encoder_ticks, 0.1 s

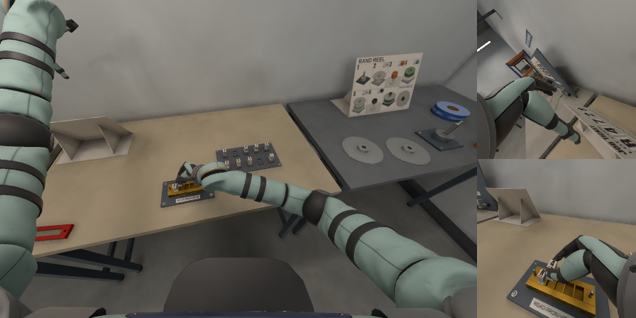R joints 52 6 -62 89 37 -60 105, 414 217 941, -15 68 -72, 98 22 0, 5, tips 13 28 104, 13 53 105, 6 38 53. L joints 77 50 -13 46 31 -116 105, 614 581 1231, 19 29 -94, -6 -95 -31, 81, tips 13 10 103, 18 -89 104, 3 -89 105. Torso joints 304. Base. Head 0 47. Camera 108 3 1428, 64 0 -77, 0 -100 0
2642,2121,1347,3064,2464,1371,3244,5,13,28,104,13,53,105,6,38,53,2923,2616,1900,2571,2399,728,3240,81,13,10,103,18,-89,104,3,-89,105,304,0,0,2048,2050,2577

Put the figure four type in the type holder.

2630,2111,1339,3042,2440,1396,3238,0,14,37,102,14,43,102,6,37,53,2923,2615,1900,2571,2399,727,3240,81,13,10,103,18,-89,104,3,-89,105,304,0,0,2048,2050,2577
